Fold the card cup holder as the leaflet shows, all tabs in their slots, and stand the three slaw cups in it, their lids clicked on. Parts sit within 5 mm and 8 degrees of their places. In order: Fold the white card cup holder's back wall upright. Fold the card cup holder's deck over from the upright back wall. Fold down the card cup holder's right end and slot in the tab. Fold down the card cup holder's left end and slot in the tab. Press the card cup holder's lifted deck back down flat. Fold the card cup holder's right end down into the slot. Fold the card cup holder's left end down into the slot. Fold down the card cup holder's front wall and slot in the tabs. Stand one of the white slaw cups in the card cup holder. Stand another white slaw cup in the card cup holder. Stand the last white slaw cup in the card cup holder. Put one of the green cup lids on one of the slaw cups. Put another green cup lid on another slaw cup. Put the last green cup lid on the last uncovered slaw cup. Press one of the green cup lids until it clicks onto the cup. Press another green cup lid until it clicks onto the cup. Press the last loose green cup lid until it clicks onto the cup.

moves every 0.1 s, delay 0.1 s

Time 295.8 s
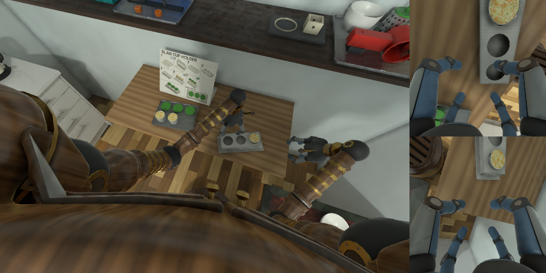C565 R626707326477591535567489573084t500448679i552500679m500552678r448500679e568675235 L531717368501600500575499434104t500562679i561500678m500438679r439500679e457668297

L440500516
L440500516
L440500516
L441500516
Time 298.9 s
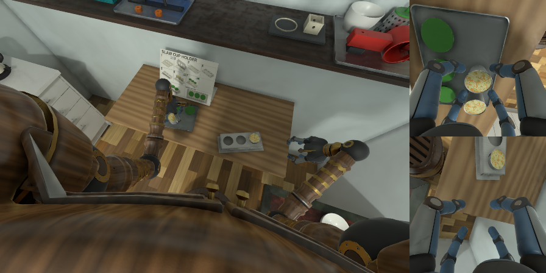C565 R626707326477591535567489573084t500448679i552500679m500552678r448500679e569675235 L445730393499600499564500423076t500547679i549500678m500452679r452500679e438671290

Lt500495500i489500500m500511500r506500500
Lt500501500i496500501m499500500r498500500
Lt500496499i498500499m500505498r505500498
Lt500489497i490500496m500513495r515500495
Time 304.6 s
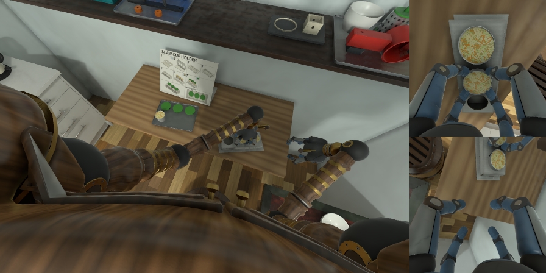C565 R626707326477591535567489573084t500448679i552500679m500552678r448500679e568675235 L559731353500600500575500434062t500539679i541500678m500458679r459500679e469664300

Lt500502500i502500500m500499500r499500500
Lt500502500i502500500m500499500r498500500
Lt500503500i502500500m500498500r498500500
Lt500510500i508500500m500491500r491500500
Lt500518500i514500500m500483500r486500500
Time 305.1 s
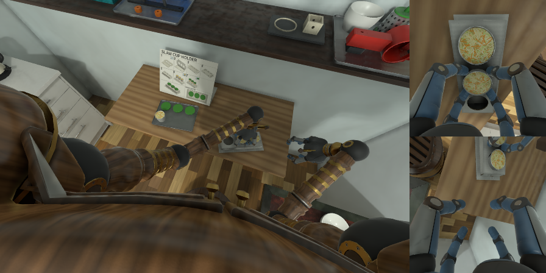C565 R626707326477591535567489573084t500448679i552500679m500552678r448500679e568675235 L559731353500600500575500434069t500544679i544500678m500455679r456500679e469665300

Lt500524499i518500500m500476499r480500500
Lt500521499m500478499r481500500
Lt500506500i509500500m500485499r485500499
Lt500497500m500501500r490500499
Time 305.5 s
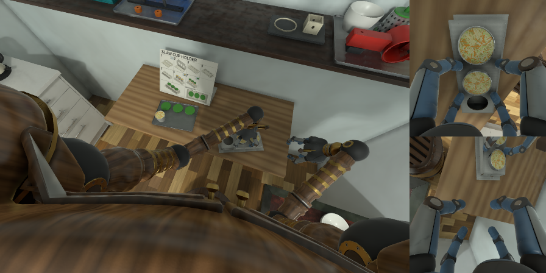C565 R626707326477591535567489573084t500448679i552500679m500552678r448500679e568675235 L559731353500600500575500434118t500568678i560500678m500431678r435500679e469665300

Lt500494501i504501501m500507501r498500500
Lr505500501
Lr507500501
Lm500502500
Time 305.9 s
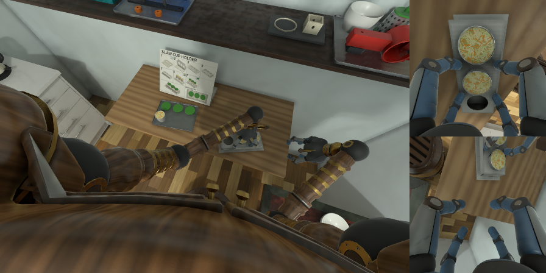C565 R626707326477591535567489573084t500448679i552500679m500552678r448500679e568675235 L559731353500600500575500434105t500562679i562500679m500437679r435500679e469665300

Lr504500500
Lr503500500
L499492499
L499477499r502500500
L489468503i499500500r501500500
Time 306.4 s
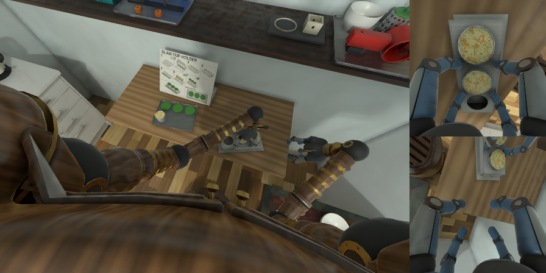C565 R626707326477591535567489573084t500448679i552500679m500552678r448500679e568675235 L559729353500600500575500434105t500562679i564500679m500438679r439500679e469665300

L471469509r499500500
L455478514i498499500r499500500e479507496
L446489517e475508492
L441497519
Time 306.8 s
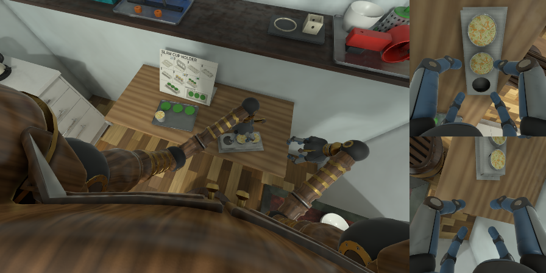C565 R626707326477591535567489573084t500448679i552500679m500552678r448500679e568675235 L545717357501600501575500434105t500562679i563500679m500438679r438500679e460668296

L440500519
L440501519
L440501519
L439500520
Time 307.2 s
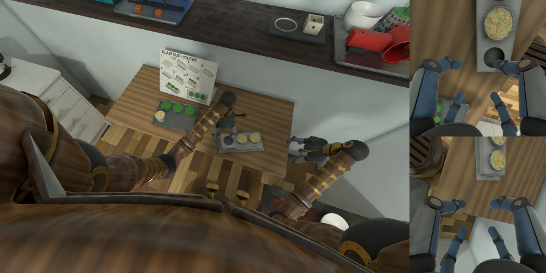C565 R626707326477591535567489573084t500448679i552500679m500552678r448500679e569675235 L520717366501600500575499434105t500562679i562500679m500438679r438500679e452671288

L439500519
L439500519
L440500519
L440500519
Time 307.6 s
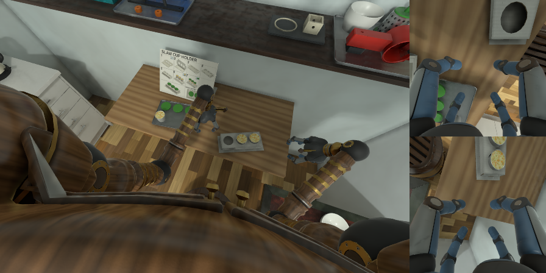C565 R626707326477591535567489573084t500448679i552500679m500552678r448500679e569675235 L494717374501600500575499434105t500562679i562500679m500438679r438500679e447673284

L440499520
L441499520500499501500
L441499519
L441499518
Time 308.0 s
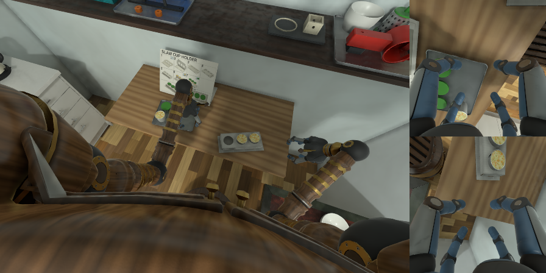C565 R626707326477591535567489573084t500448679i552500679m500552678r448500679e569675235 L468717383501600500575499434105t500562679i562500679m500438679r438500679e443672286

L441500518500500501500e484496514
L442500519
L441499519
L446499517
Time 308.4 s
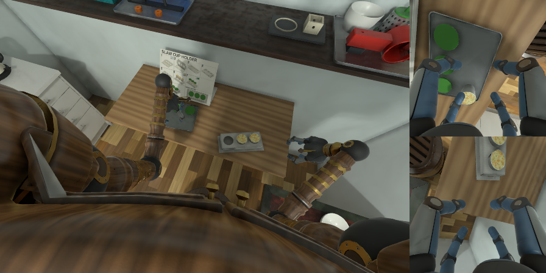C565 R626707326477591535567489573084t500448679i552500679m500552678r448500679e569675235 L443717391500600500575499434105t500562679i562500679m500438679r438500679e436670291

L453501515
L465506511
L479512506
L491511502
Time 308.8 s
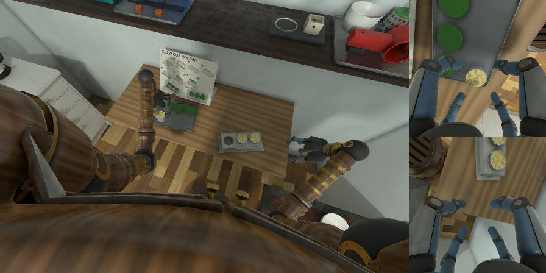C565 R626707326477591535567489573084t500448679i552500679m500552678r448500679e569675234 L424719397500600499575499434105t500562679i562500679m500438679r438500679e432668296

hold
L500500499
hold
hold
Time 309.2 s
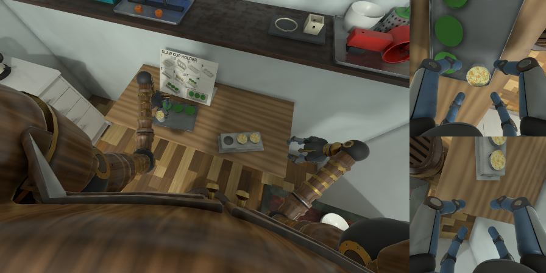C565 R626707326477591535567489573084t500448679i552500679m500552678r448500679e569675235 L423722398500600500575500434105t500562679i562500679m500438679r438500679e432668296

hold
hold
L501499498
hold
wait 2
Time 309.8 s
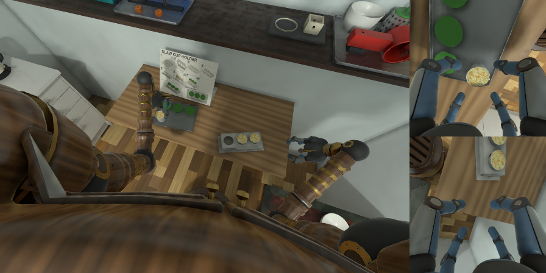C565 R626707326477591535567489573084t500448679i552500679m500552678r448500679e569675235 L423721398500600500575500434105t500562679i562500679m500438679r438500679e432669295

L499510499t500494500i494500500m500505500r506500500
L497519500t500489500i488500500m500511500r511500500
L498519499t500488500i487500500m500512500r512500500
L499514499t500488500i487500500m500512500r512500500
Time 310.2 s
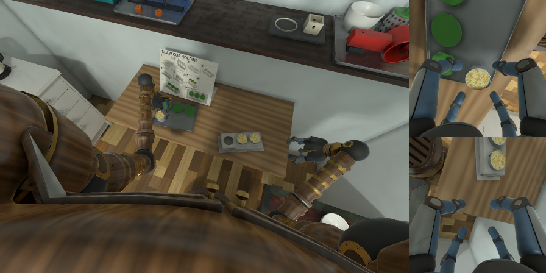C565 R626707326477591535567489573084t500448679i552500679m500552678r448500679e569675235 L422727398500600500575500434090t500554679i555500679m500444679r445500679e432669295

L500508499t500488500i487500500m500512500r512500500
Lt500488500i487500500m500512500r512500500
L500499499t500494500i494500500m500511500r511500500
Lt500495500i494500500m500505500r499500500
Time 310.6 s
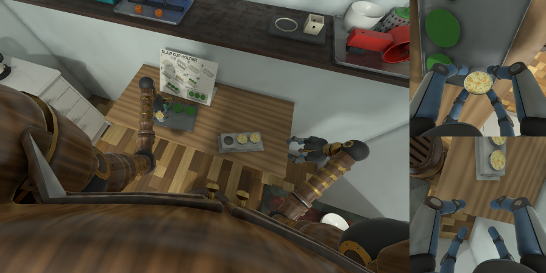C565 R626707326477591535567489573084t500448679i552500679m500552678r448500679e569675234 L422730398500600500575500434063t500540679i541500680m500458679r458500679e432669294

Lt500494497i491500496m500507497r508500496
L500500499t500488495i482500492m500515493r517500493
Lt500484493i476500489m500523490r525500490
hold
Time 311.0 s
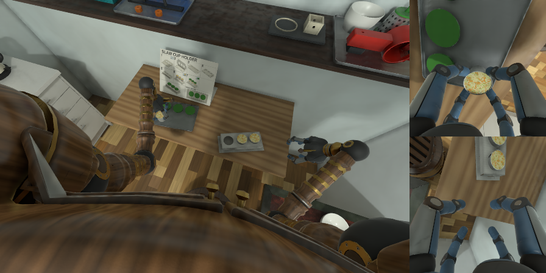C565 R626707326477591535567489573084t500448679i552500679m500552678r448500679e569675234 L422730398500600500575500434060t500539679i539500679m500459678r459500679e432669294

Li478501490r523500490
Lm500521491
L500496499r522500491
L500485499
L502471498
L512461494
